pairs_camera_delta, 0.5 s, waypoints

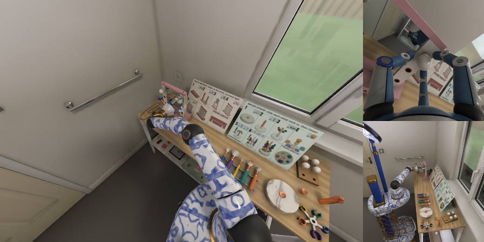R -21 -141 871, 62 -59 51, 76 32 -56, 44, tips 0 -30 147, 26 15 146, -26 15 146. Base. Head 22 50. Camera 808, 0 -64 -77

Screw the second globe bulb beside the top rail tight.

position x=+0 y=+2 z=+0 rotation rx=-42.4 ry=+39.7 rz=-34.2 grip=+1 thumb thumb_x=+0 thumb_y=+0 thumb_z=+0 index index_x=+0 index_y=+0 index_z=+0 middle middle_x=+0 middle_y=+0 middle_z=+0 | base forward=+0 left=+0 turn_left=+0.0
